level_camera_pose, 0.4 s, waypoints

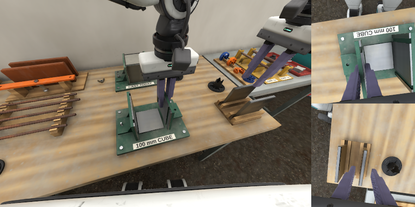R 348 232 310, 0 100 0, -26 0 97, 40. L 29 272 233, 0 100 0, -97 0 -25, 12. Base. Head -3 50. Camera 1176, 0 77 64, 100 0 0
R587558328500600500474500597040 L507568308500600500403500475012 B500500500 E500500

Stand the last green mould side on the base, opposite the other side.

R587558327 L507572308500600500403500475000
